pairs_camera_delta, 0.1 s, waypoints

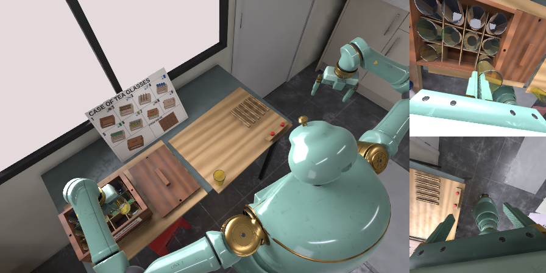R 499 -166 952, 4 52 86, 95 26 -20, 110. L -334 259 865, 10 48 87, 76 -60 24, 4. Base. Camera 1066, -5 -52 -85

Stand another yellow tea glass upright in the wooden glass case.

R: position x=+1 y=+0 z=+1 rotation rx=-0.2 ry=-0.4 rz=-0.5 | L: position x=-34 y=+31 z=-9 rotation rx=-0.3 ry=+0.1 rz=+0.3 grip=-4 | base forward=+0 left=+0 turn_left=+0.0
